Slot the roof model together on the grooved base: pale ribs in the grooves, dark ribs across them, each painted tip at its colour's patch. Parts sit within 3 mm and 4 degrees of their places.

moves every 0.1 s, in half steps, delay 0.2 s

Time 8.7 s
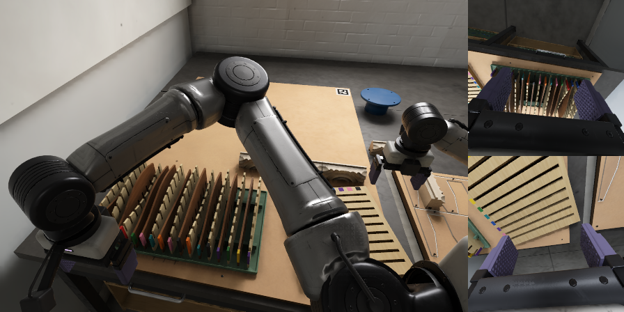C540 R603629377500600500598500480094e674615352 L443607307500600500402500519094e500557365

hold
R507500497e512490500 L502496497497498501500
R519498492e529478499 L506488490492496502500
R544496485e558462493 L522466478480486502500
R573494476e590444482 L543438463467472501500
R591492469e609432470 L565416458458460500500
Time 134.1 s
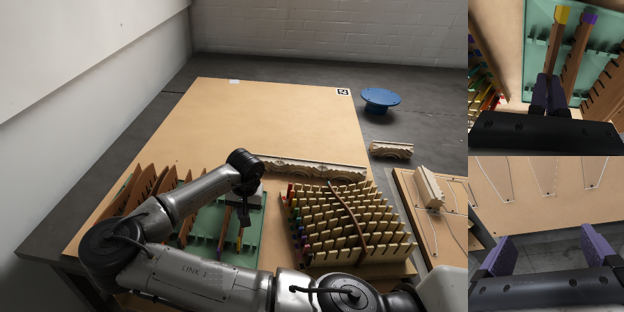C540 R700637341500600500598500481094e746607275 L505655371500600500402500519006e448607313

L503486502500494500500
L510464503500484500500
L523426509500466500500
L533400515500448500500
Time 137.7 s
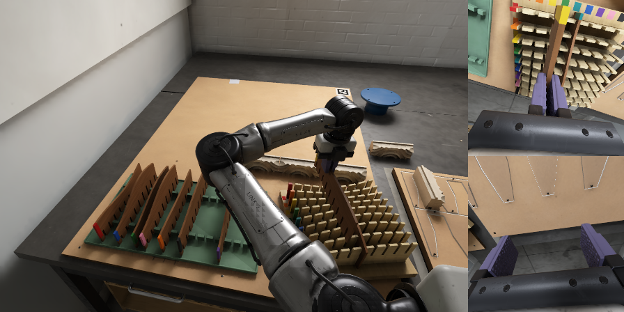C540 R700637341500600500598500481094e746608275 L566636396500600500600500506006e491600367

L500580500
L500564500
L500546500
L500534500
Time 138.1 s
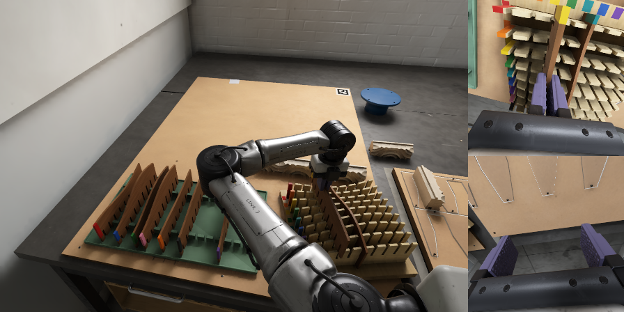C540 R700637341500600500598500481094e746608275 L566653395500600500600500506006e490609367

L500530500e498504499
L500532500e500506500
L500532500
L500532500
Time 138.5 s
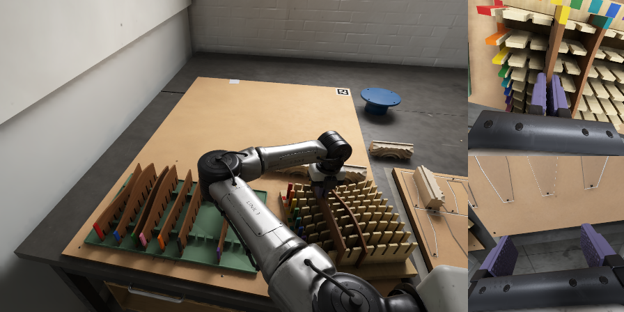C540 R700637341500600500598500481094e746608275 L566661395500600500600500506006e490612367

L500524500
L500516500
L500508500
hold
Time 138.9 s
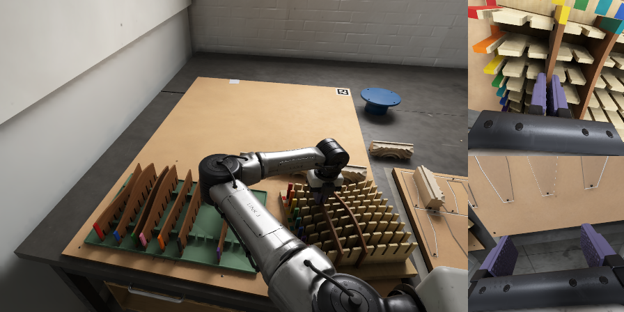C540 R700637341500600500598500480094e746608275 L566667395500600500600500506006e490615366

hold
L500500500500500500514
L500500500500500500506
hold
hold
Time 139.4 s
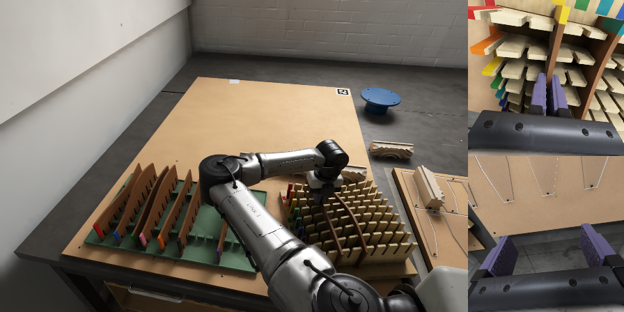C540 R700637341500600500598500481094e746608275 L566667395500600500600500506006e490616366

hold
hold
hold
hold
